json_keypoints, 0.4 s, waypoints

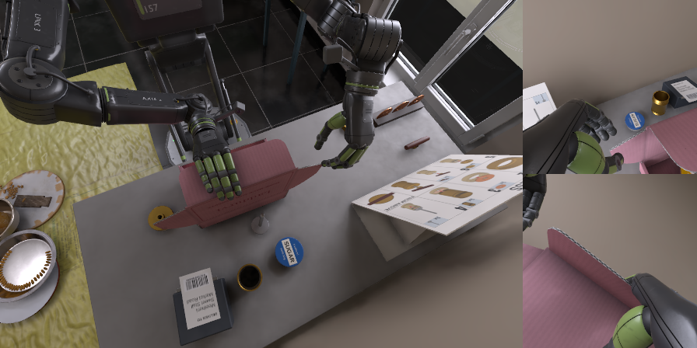R 593 -12 218, 88 -1 -48, 48 0 88, 96, tips 15 -12 123, 21 106 124, 4 106 126, -13 107 122, -29 106 101. L 608 197 262, -1 -43 -90, -100 -1 2, 26, tips 15 -26 124, 21 -67 126, 4 -67 126, -13 -68 122, -28 -70 109. Base. Camera 769 -40 721, -33 18 -92, 38 93 5
{"right": {"points": [487.3, -11.4, 276.0, 564.8, -11.9, 167.6, 620.4, -12.1, 269.4], "thumb": [14.8, -12.3, 122.9], "index": [21.1, 105.7, 124.2], "middle": [3.6, 105.8, 125.7], "ring": [-12.5, 106.5, 121.9], "little": [-28.8, 106.0, 101.2]}, "left": {"points": [609.1, 248.9, 370.6, 584.5, 196.9, 262.8, 630.8, 197.3, 262.0], "thumb": [14.9, -25.9, 124.0], "index": [20.8, -66.9, 125.9], "middle": [4.1, -67.3, 125.5], "ring": [-12.7, -68.3, 122.0], "little": [-27.6, -69.6, 108.9]}, "base": [0.0, 0.0, 0.000]}

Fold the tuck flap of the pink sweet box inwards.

{"right": {"points": [485.8, -10.7, 294.5, 564.2, -11.8, 186.6, 619.0, -12.4, 288.8], "thumb": [14.8, -12.5, 123.3], "index": [21.1, 105.9, 124.2], "middle": [3.6, 105.9, 125.7], "ring": [-12.4, 106.1, 121.8], "little": [-27.9, 105.7, 101.4]}, "left": {"points": [608.1, 249.9, 371.3, 584.5, 197.5, 263.5, 630.5, 198.0, 263.0], "thumb": [15.0, -25.9, 124.0], "little": [-27.8, -69.4, 108.8]}, "base": [-0.2, 0.0, 0.000]}
